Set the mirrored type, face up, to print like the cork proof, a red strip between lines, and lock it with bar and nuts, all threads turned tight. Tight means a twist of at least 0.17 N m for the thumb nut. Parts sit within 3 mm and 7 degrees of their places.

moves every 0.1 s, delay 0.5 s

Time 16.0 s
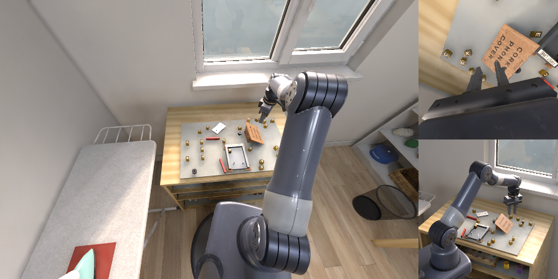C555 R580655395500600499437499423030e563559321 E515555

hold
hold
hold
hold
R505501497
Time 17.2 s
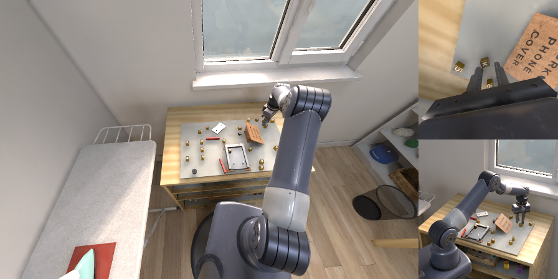C555 R588672398500600500431500428030e568570328 E515555

hold
hold
R500494499500500500491
R500488499
R499478499
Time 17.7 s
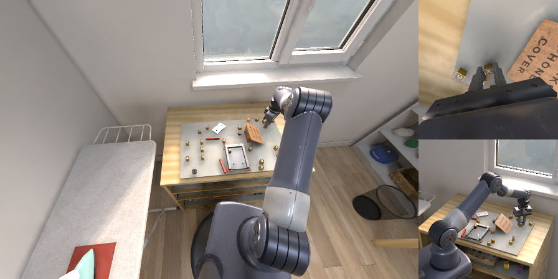C555 R590675397500600500431500428020e569572328 E515555

R497470497500499500500
R488463489500495500500
R476463479500489500500
R465475469500484500500
R457490463500481500500
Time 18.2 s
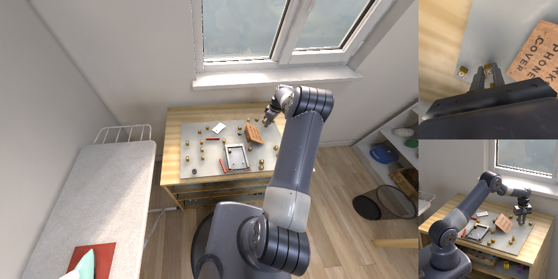C555 R590670397500600500431500428019e569569327 E515555

R454498461499480500500
R454500460499479500500
R455500460500479501500
R454499460500479501500
R454499461499479500500
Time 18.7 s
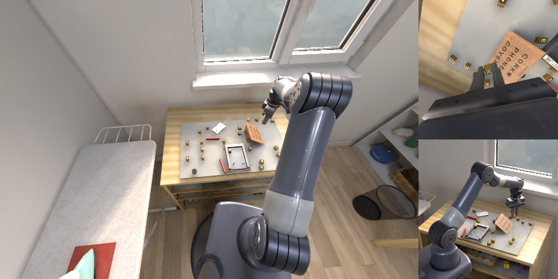C555 R575656385500600500449500414019e560551315 E515555

R455500461499480500500
R460508465500482501500
R467515471500485501500
R480518482500491501500
R492515493500496501500
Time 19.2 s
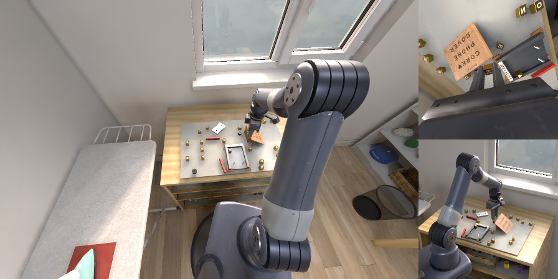C555 R550656364501600500487500401019e547539302 E515555

R499509498
hold
hold
hold
R500505500
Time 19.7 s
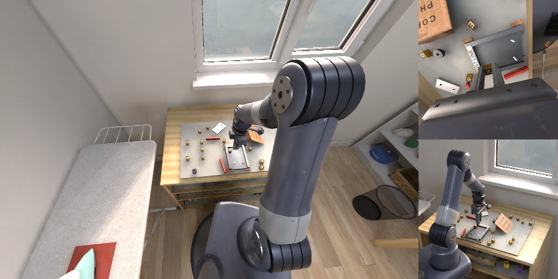C555 R535663352500600500510500400019e541537300 E515555

R500511500
R500513500
R500512500
R499509500
R498507501
R498504501
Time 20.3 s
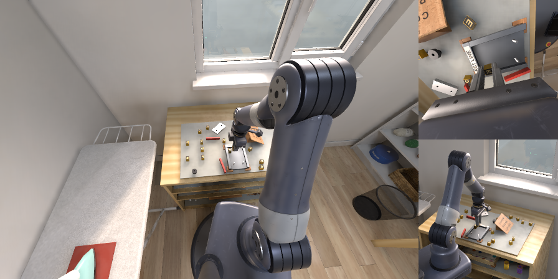C555 R535666352500600500510500400019e541539302 E515555

R499502500500500500510
R500500500500500500504
hold
hold
hold
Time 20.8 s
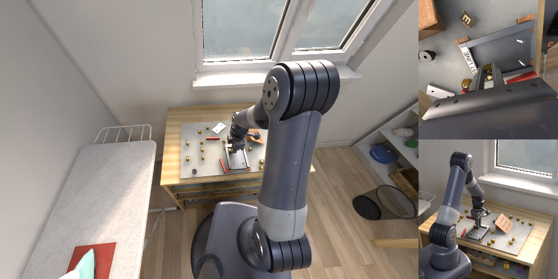C555 R534671353500600500510500400019e540542306 E515555

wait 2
R500494499
R502489499500499500500
R510490498500496500500
R521495498500491500500
R536499497500484500500
R548500496500478500507
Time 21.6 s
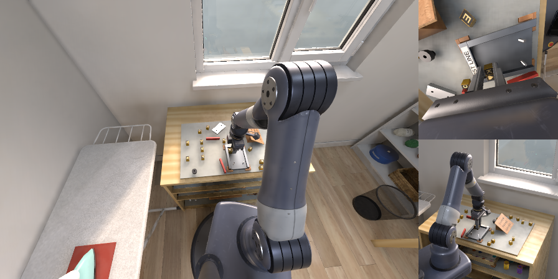C555 R534671353500600499510499400023e540542305 E515555

R557501496500474500500
R562502496501471500500
R565503495501469500500
R565502495500470500500
R562502495500471499500
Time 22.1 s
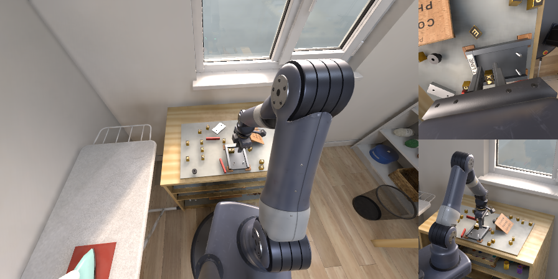C555 R546668352500600499528499404023e547540303 E515555

R556502496500473499500
R542501497500480499500
R526501498500488499500
R512500499500494499500
hold
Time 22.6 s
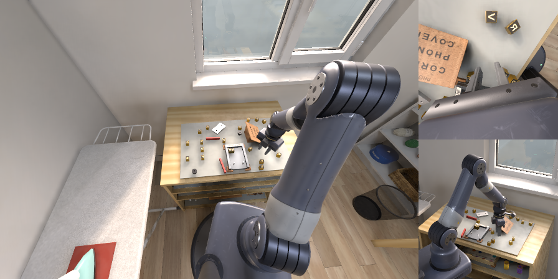C555 R579669350499600500573500432030e565542303 E515555

R500499499500500500500
hold
hold
R499503498
R498506495
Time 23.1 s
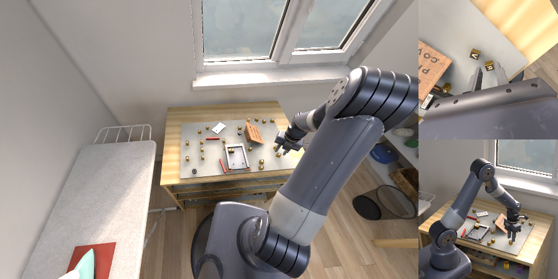C555 R595670349500600500589500454030e572544303 E515555

R498508494
R498507494
R499506496
R500504498500500500482
hold
hold
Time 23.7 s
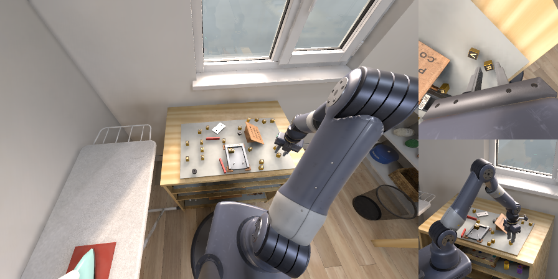C555 R595672347500600500589500454030e572545303 E515555

hold
R500498500
R500494500500500500491
R499489499500499500500
R493483500501492500500
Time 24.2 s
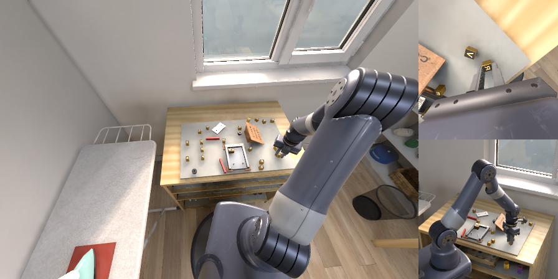C555 R594674346500600499589500453019e573545304 E515555

R484480501500482500500
R471484502500468500500
R460492503500457500500
R455496504500450500500
R454497505500448501500
R454497504500448501500
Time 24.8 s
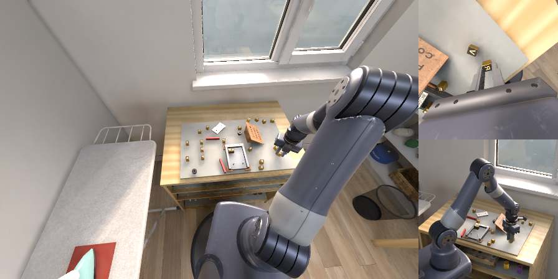C555 R592669347500600500592500461019e569541300 E515555

R454497504500448501500
R453497505500448501500
R454497504500449501500
R457497504501451501500
R461497503501456501500
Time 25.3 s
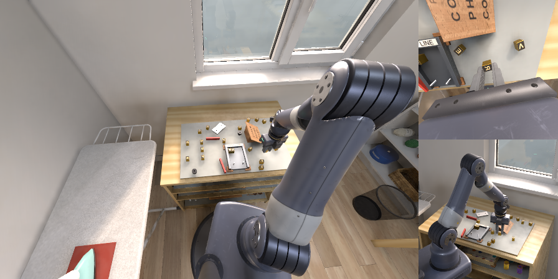C555 R570665349500600499590500544019e557538300 E515555

R472497502500468500500
R483498501500480500500
R493499501500490501500
hold
R501500499
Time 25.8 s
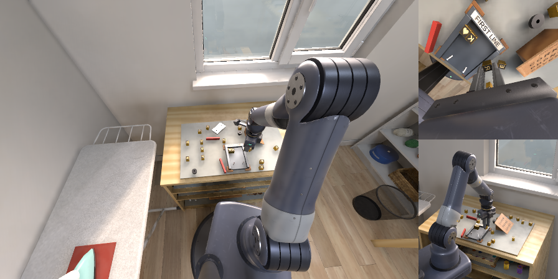C555 R546664352500600500517500599019e545538300 E515555

hold
hold
hold
R501505499
R501511499
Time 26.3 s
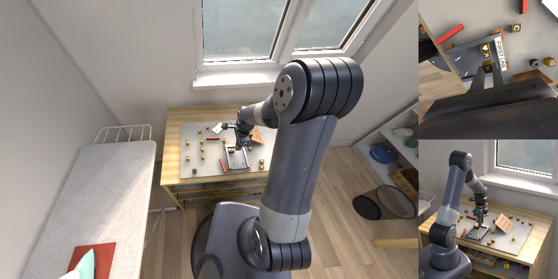C555 R539664353500600500490500599019e543538301 E515555

R500513500
R499512500
R498509500
R498506501
R499504501
R499502500500500500510
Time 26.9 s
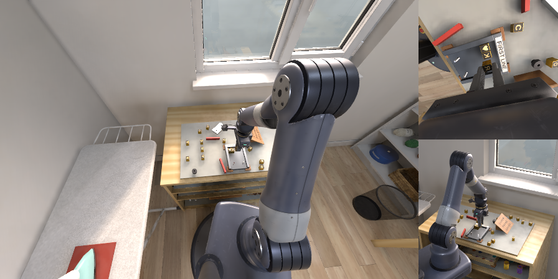C555 R539667352500600500490500600019e543540303 E515555

R499500500500500500504
hold
hold
hold
hold
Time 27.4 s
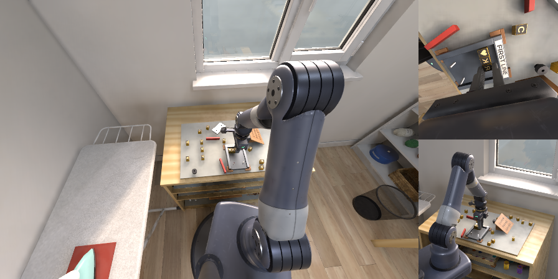C555 R538671353500600500490500600019e542542306 E515555

R501494499
R502489498500502500500
R506490495500509500500
R512495491500518500500
R521499485500531500500
R528501481500543500507
R533502477500551500500
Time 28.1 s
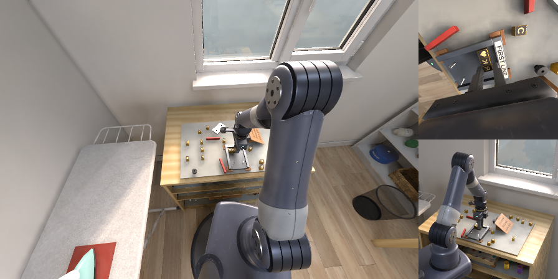C555 R538670353500600499491501600023e542541305 E515555

R535502476500554499500
R535502475500554499500
R533502476500551500500
R526502482500541500500
R519502487499529499500
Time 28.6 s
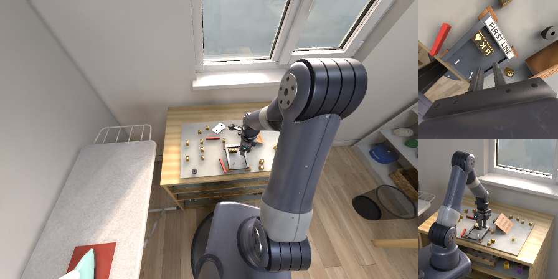C555 R548669346500600499544501590029e548538300 E515555

R512501491499519499500
R508500494500512500500
R504500497500506500500
hold
hold
